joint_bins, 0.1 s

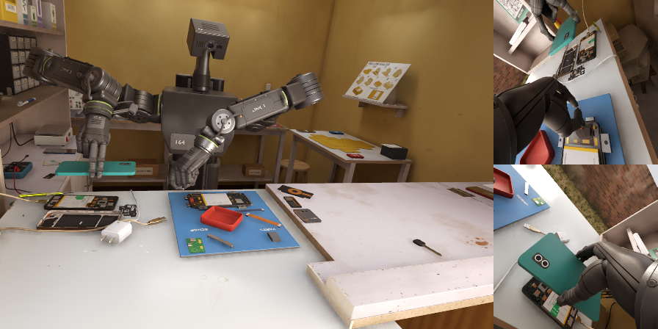R joints 135 58 -124 117 80 -62 50, 518 -239 103, 2 -8 -100, 99 14 1, 72, tips 13 -3 105, 20 82 105, 5 82 105, -9 36 47, -19 35 43. L joints 120 22 -119 108 93 -34 33, 482 -41 38, 0 0 -100, -58 81 0, 0, tips 15 -30 91, 15 -47 92, 5 -38 53, -9 -36 47, -18 -35 43. Torso joints 667. Base. Camera 1260 -37 375, -93 19 -31, 16 98 12

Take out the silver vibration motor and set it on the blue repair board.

128 128 128 128 128 128 128 180 128 128 128 128 128 128 128 128 128 128 128 128 128 128 128 131 121 124 132 113 125 160 0 128 128 128 128 128 128 128 128 128 128 128 128 128 128 128 128 128 128 128
